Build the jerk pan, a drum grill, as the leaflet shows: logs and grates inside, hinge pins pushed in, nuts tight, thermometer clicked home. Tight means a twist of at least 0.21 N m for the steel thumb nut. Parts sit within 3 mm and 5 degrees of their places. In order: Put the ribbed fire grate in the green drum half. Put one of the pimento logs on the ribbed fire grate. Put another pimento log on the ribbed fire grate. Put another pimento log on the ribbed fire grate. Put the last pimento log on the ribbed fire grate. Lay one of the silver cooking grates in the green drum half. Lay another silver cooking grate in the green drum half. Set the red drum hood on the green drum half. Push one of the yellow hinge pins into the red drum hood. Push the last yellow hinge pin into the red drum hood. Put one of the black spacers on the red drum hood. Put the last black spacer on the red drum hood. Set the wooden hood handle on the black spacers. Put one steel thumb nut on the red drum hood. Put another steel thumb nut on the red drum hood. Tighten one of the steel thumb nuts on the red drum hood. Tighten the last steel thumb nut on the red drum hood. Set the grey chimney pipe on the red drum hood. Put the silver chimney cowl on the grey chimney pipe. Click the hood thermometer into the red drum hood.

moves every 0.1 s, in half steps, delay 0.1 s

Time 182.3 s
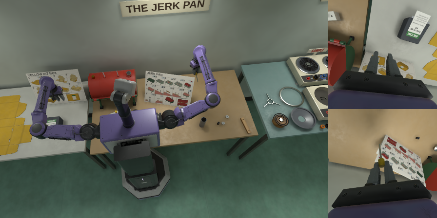C561 R558800493500600500414500449016e575771414 L304826448500600500402500478025e315780366

R490510498495504502500 L516504509502498501500
R474520494490510503500 L534508518506498502507
R452536489483518506500 L564518534510496502500
R434548486477526510500 L589524547514494503500
R421560483472532515500 L611530557516492504500
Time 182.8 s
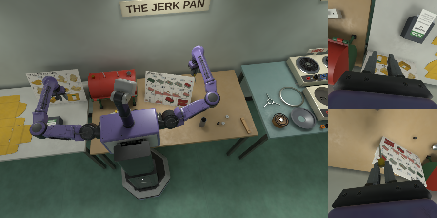C561 R552805491497600493411494456016e574770416 L312828453499600504403500476032e315780367

R414564483470536516500 L622530560517490505500
R412568482469538518500 L628532558517490505500
R411566481471538519500 L630532552518490503500
R410564483472540521500 L632536540518492503500
R410562483474540522500 L634538530520492504500
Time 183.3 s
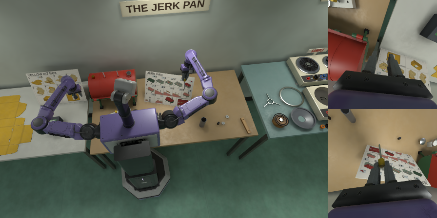C561 R535818488482595476404477482016e571768422 L337835463495599515405499470032e316777375

R411562486476540523500e492514520 L635542518519492506500e507496546
R411560486476540523500e492518520 L636546505519490506500
R412560488478540523500e496524516 L633550491519490506500
R412560488479540526500 L631552479519490506500
R413558491481542527500 L627552469517492505500
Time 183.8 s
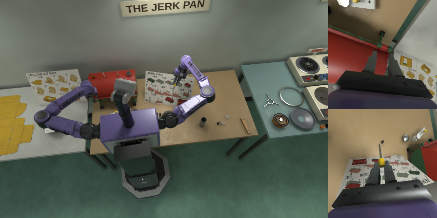C561 R517830486460586468408462513016e569771426 L363844464488595527407499464032e318776385

R413558491481542525500 L624552459517492505500
R415556492483542526500 L620552453517492507500
R416556494483542526500 L616556448519492507500e545504598
R418556495485544526500 L610564447519490507500e555518609
R418556495485544526500 L597572451519490507500
